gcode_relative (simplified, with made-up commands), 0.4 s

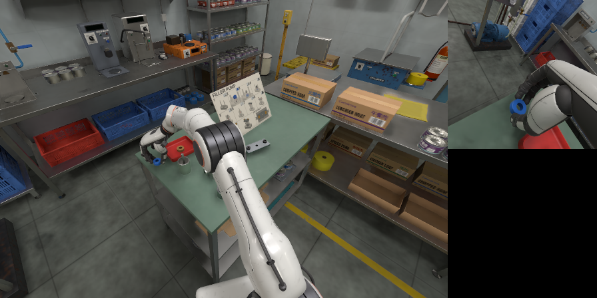R 763 311 50, 0 2 -100, 42 91 2, 31, tips 22 39 177, 34 91 178, 9 91 178, -14 58 81, -31 59 73. Base. Head -13 42. Camera 24 139 743, 72 -16 -67, -22 -98 0

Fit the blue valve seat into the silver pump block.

G91 G1 X-9.0 Y-39.3 Z69.4 A0.0 B0.0 C0.0 S16.3
M100 (ring) 0.4 1.7 -1.2
